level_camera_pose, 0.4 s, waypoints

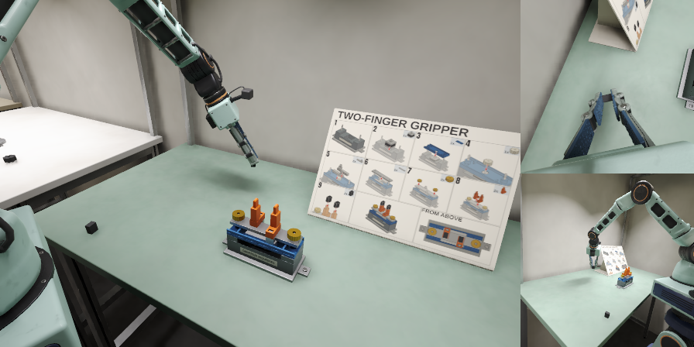R -20 333 735, 48 88 4, 8 1 -100, 20. Base. Camera 460, 1 47 88, 100 -1 0
R495583434548588504508501400020 B500500500

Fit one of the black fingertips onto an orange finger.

R504574398547588490478500402010
